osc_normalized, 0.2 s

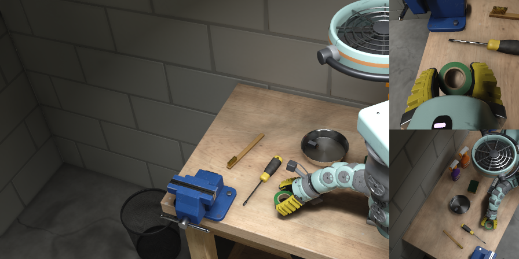R 351 -337 48, 64 -41 -65, -54 -84 -1, 56. Camera 775 609 1332, -15 -71 -68, -94 32 -12

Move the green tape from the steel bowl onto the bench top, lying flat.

[-0.004, 0.006, 0.011, 0.000, 0.000, 0.000, 0.03]
